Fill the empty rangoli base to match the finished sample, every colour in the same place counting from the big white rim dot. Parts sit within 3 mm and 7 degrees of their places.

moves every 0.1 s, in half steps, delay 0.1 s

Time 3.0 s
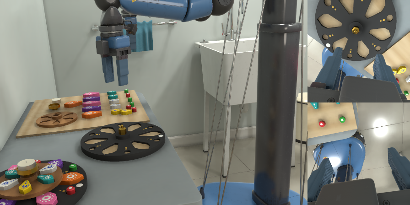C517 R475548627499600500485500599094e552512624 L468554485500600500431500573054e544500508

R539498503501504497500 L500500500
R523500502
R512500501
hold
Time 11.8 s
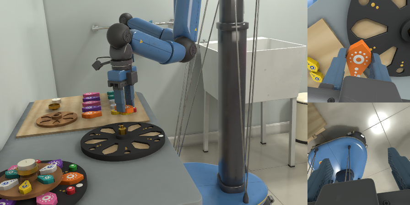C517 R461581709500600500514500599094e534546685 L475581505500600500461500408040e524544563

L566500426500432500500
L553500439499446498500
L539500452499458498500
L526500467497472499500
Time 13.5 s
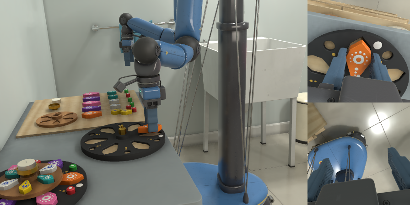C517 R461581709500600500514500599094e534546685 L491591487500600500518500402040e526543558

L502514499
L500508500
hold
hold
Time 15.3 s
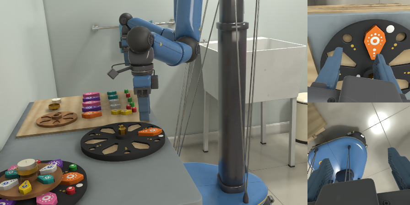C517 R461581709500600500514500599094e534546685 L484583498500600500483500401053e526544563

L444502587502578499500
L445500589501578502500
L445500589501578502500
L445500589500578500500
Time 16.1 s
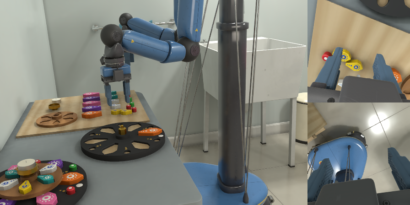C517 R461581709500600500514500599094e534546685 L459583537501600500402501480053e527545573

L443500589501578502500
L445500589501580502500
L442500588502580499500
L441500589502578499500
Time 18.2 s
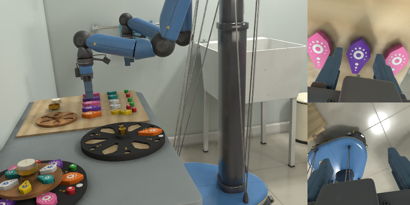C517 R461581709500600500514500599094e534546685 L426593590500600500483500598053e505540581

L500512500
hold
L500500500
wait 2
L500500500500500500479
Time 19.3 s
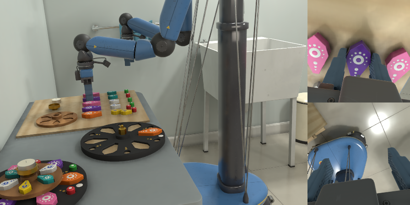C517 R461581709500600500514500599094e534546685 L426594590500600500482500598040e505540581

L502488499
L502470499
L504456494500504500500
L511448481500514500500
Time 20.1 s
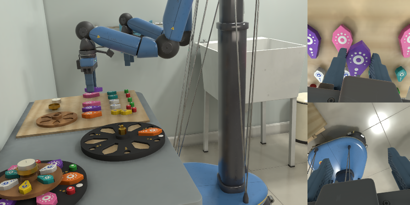C517 R461581709500600500514500599094e534546685 L434581577500600500514500599040e511542577

L561498397499572498500
L563500396500572500500
L563500396500572500500
L561500397497572499500
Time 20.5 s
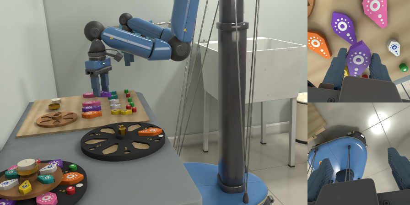C517 R461581709500600500514500599094e534546685 L447581554500600501563499577040e521544574

L563502396497572499500
L562502394497574499500
L562502394497574499500
L561500395498572501500
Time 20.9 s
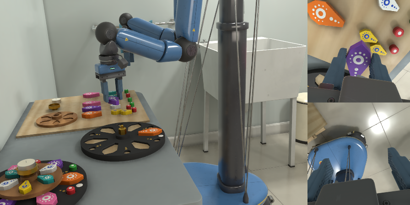C517 R461581709500600500514500599094e534546685 L461581532500600501595500532040e526545572

L559500401498570501500
L556500404497566499500
L549500417497556499500
L539500434499546498500
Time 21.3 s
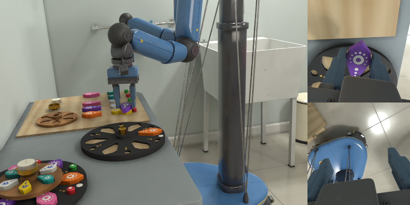C517 R461581709500600500514500599094e534546685 L473581511499600501599501484040e525544567

L528500453499534498500
L517500470499520498500
L507498483498510501500
L504498494
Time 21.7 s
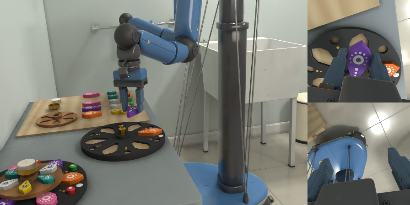C517 R461581709500600500514500599094e534546685 L477581504500600500594500467040e525544564

hold
L500500500
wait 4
L498498501
hold
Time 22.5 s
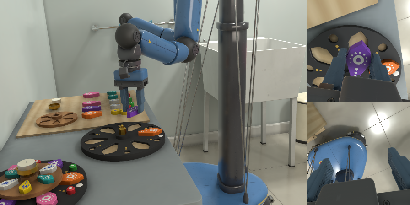C517 R461581709500600500514500599094e534546685 L477581504500600500594500467040e525544564

hold
hold
L500516500500502500500
L500534500
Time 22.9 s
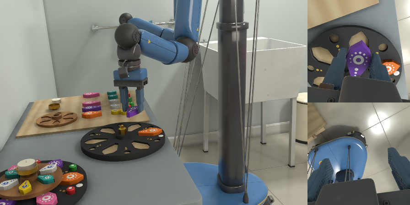C517 R461581709500600500514500599094e534546685 L477582504500600500594500466040e525544564

L500538500
L499536498
L500530500
L501522502
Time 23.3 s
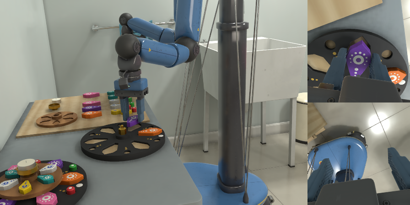C517 R461581709500600500514500599094e534546685 L477590504500600500594500466040e526544566

L500518500
L502514499
L502508499
hold
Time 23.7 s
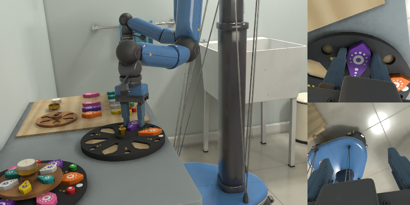C517 R461581709500600500514500599094e534546685 L477593504500600500594500466040e526544566

hold
L500500500500500500513
hold
hold
hold
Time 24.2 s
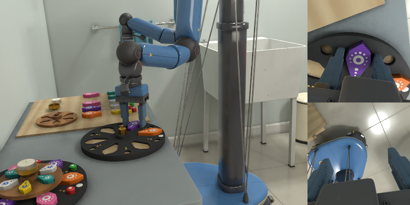C517 R461581709500600500514500599094e534546685 L477593504500600500594500466053e526544566

L500496500
L500482500
L499466503500498500500
L491454513500490500500
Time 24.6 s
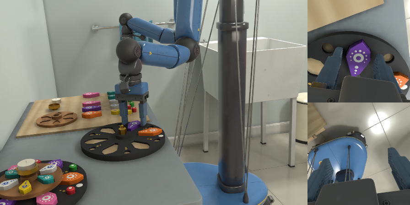C517 R461581709500600500514500599094e534546685 L477590504500600500594500467053e526544566

L482452527500478500500
L467468547502460499500
L454488566502442499500
L444498582500428500500
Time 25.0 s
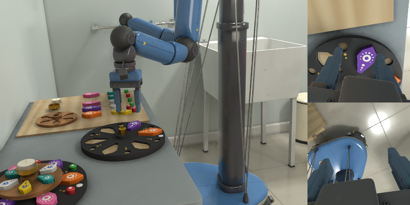C517 R461581709500600500514500599094e534546685 L470583514500600500600500495053e525544568

L437500590500420500500
L432500595500418500500
L433500596501416502500
L433500596501416502500
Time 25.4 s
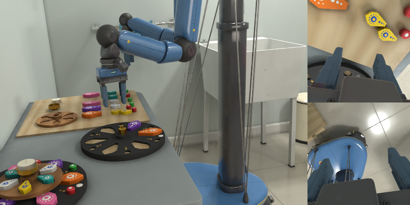C517 R461581709500600500514500599094e534546685 L456583534500600499584500554053e524545571

L433500596503416501500
L431500596503416501500
L432502595501416502500
L435502591501422502500
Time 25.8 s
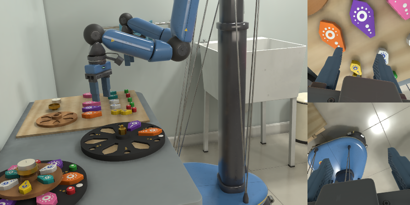C517 R461581709500600500514500599094e534546685 L441583555500600499536501593053e517544573

L442506583503428501500
L452516567503440501500
L463526551500454500500
L474524534500470500500
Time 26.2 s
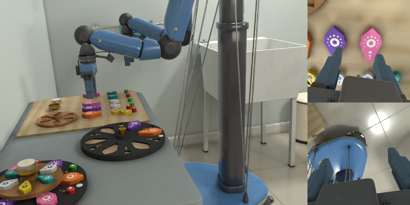C517 R461581709500600500514500599094e534546685 L431587571501600499491501600053e509542576

L485516520501482502500
L493508508
hold
L500500500
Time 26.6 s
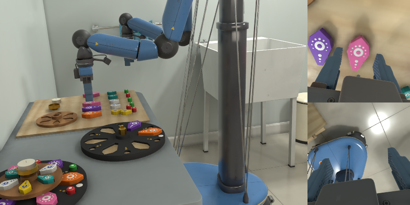C517 R461581709500600500514500599094e534546685 L429589573500600500483500598053e508541577

hold
L500502500
L500514500
L501526497
L501524497
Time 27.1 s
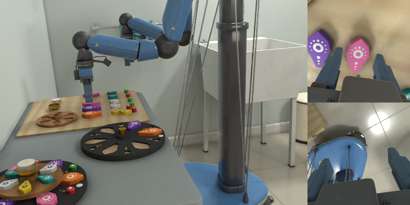C517 R461581709500600500514500599094e534546685 L429592573500600500483500599053e508541577

L500516500
L500508500
hold
hold
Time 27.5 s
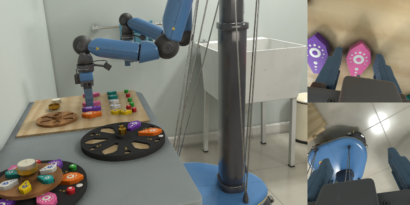C517 R461581709500600500514500599094e534546685 L429594573500600500483500599053e508542577

hold
L500500500500498500479
hold
hold
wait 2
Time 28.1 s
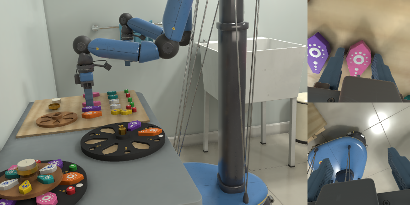C517 R461581709500600500514500599094e534546685 L429594573500600500482500598041e508542577

hold
L500488500
L500470500
L503456492500504500500
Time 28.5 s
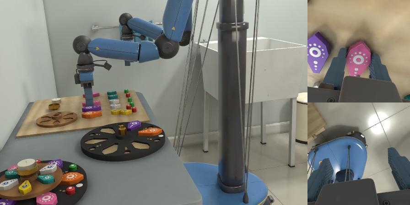C517 R461581709500600500514500599094e534546685 L429593573500600500482500598040e508541577

L509448478500510500500
L518452454500518500500
L526468430500528500500
L534484408499538498500
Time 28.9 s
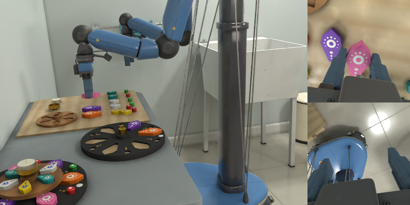C517 R461581709500600500514500599094e534546685 L431582566499600500493500600040e509542574

L539494392499546498500
L543498382500548500500
L544498379500548500500
L545500381497550499500
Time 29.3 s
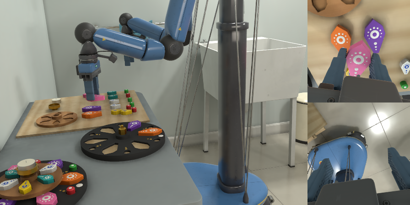C517 R461581709500600500514500599094e534546685 L440581542500600501527499596040e513542568

L543500382497550499500
L541500383498548501500
L540500390498546501500
L535500406497538499500
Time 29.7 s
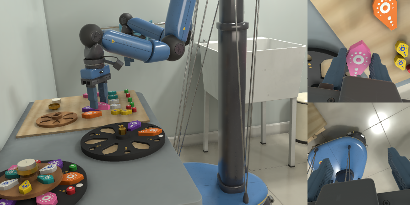C517 R461581709500600500514500599094e534546685 L449581516500600501560499580040e512541560

L525498423497530499500
L518498445497522499500
L512500465500514500500
L507500483500508500500
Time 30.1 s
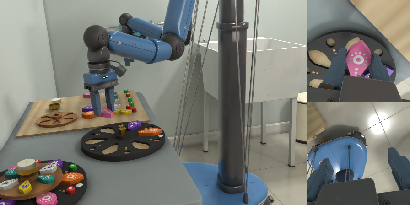C517 R461581709500600500514500599094e534546685 L455581501500600500575500566040e511539555

hold
hold
hold
L499516498
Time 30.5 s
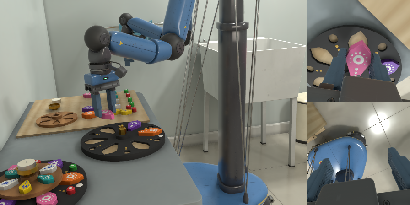C517 R461581709500600500514500599094e534546685 L455581500500600500577500564040e511539554

L499532498
L499538498
L500536500
L500528500
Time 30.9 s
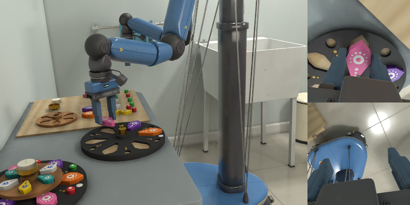C517 R461581709500600500514500599094e534546685 L455589500500600500577499564040e512540555

L500522500
L500518500
L500514500
L503508501
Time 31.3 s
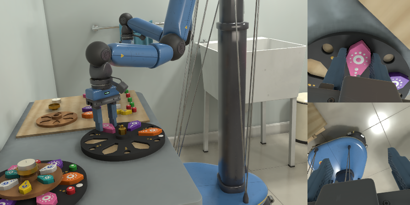C517 R461581709500600500514500599094e534546685 L455593500500600500577500564040e512540555

hold
L500500500
hold
L500500500500500500513
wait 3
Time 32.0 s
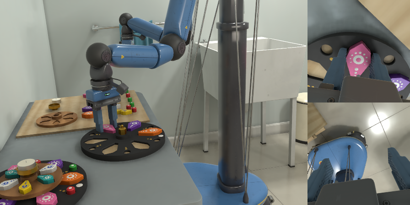C517 R461581709500600500514500599094e534546685 L455593500500600500577500564040e512540555

hold
hold
L500496500
L500482500
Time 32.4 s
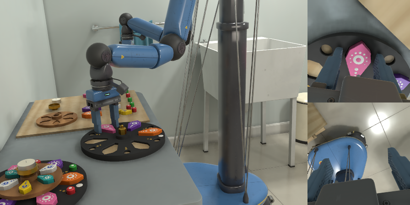C517 R461581709500600500514500599094e534546685 L455593500500600500577500564053e512540555

L499466503500498500500
L493454512500490500500
L484452527500478500500
L475468550500462500500
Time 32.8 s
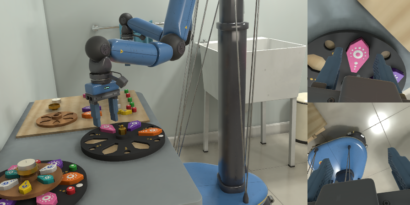C517 R461581709500600500514500599094e534546685 L454586502500600500573500569053e511540556

L465488570500448500500
L456498588500436500500
L451500597502428499500
L453504596502428499500
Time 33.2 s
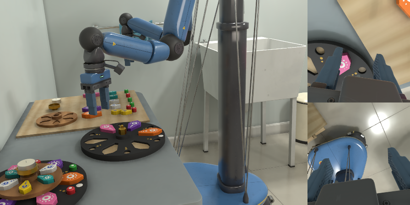C517 R461581709500600500514500599094e534546685 L446583518500600499538500592053e511541562

L456508588500434500500
L464518573501444502500
L471526556501456502500
L482524536503472501500
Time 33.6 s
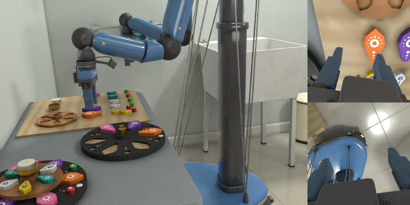C517 R461581709500600500514500599094e534546685 L437586536500600499493501600053e509541567

L490516520503484501500
L495510509500492500500
L499504503
hold
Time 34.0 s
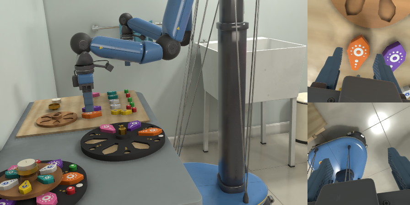C517 R461581709500600500514500599094e534546685 L435589540501600500482500598053e509541568

hold
L499512498
L499524498
L499524498
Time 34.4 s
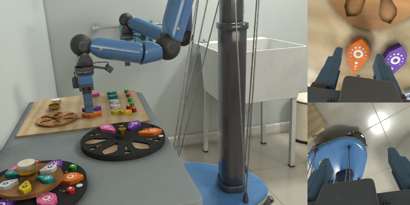C517 R461581709500600500514500599094e534546685 L435592540500600500482500598053e509541568

L500518500
hold
hold
L500500500
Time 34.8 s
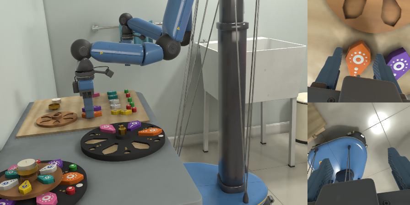C517 R461581709500600500514500599094e534546685 L435594540500600500482500598053e509541568

hold
L500500500500500500479
hold
hold
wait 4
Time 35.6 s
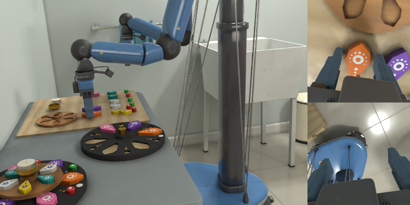C517 R461581709500600500514500599094e534546685 L435594540500600500482500598053e509541568

hold
hold
hold
L500496500
L500480500
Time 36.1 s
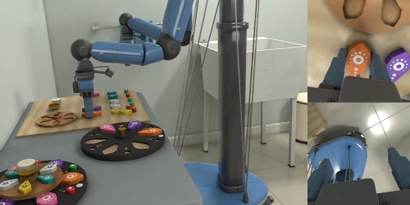C517 R461581709500600500514500599094e534546685 L435594540500600500482500598040e509541568

L501462497500500500490
L504450485
L509448467
L513462440
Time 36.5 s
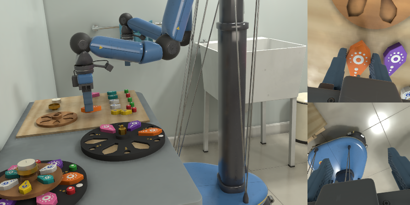C517 R461581709500600500514500599094e534546685 L435585537500600500482500598040e508541566

L518476418
L521488397
L526498383500500500500
L527500381
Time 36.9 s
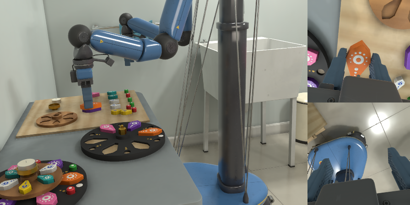C517 R461581709500600500514500599094e534546685 L439581518500600500482500598040e505538558

L527500381
L526498388
L524498397
L517498416
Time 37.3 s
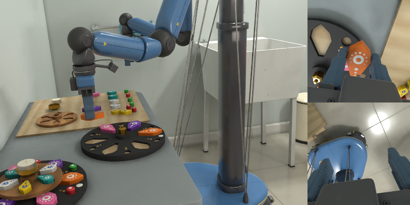C517 R461581709500600500514500599094e534546685 L445581493500600501482499598040e502533545

L513500434
L508500456
L504498476
L504498489
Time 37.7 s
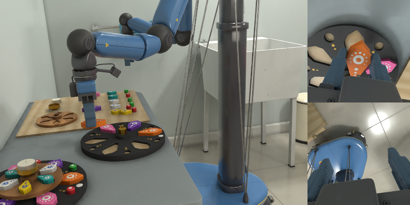C517 R461581709500600500514500599094e534546685 L447581480500600500482500598040e500529539

hold
hold
hold
L498516501
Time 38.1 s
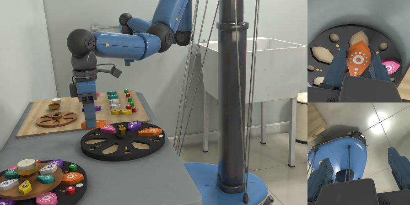C517 R461581709500600500514500599094e534546685 L448581479500600500482500598040e501529539

L498532501
L500536500
L500534500
L500528500
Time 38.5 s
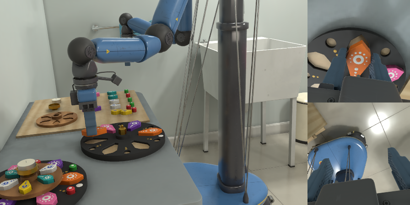C517 R461581709500600500514500599094e534546685 L448588479500600500482500598040e501529539

L500522500
L500518500
L501514502
L500508500
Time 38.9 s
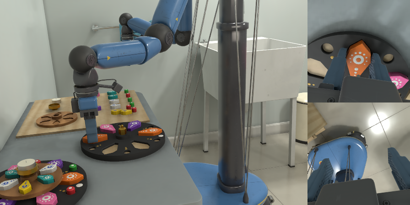C517 R461581709500600500514500599094e534546685 L448593479500600500482500598040e500529539

hold
hold
L500500500500500500514
hold
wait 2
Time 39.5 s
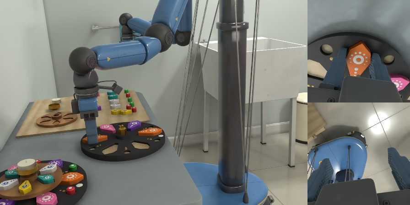C517 R461581709500600500514500599094e534546685 L447593479500600500482500598042e500529539

hold
hold
L501496502
L501482502
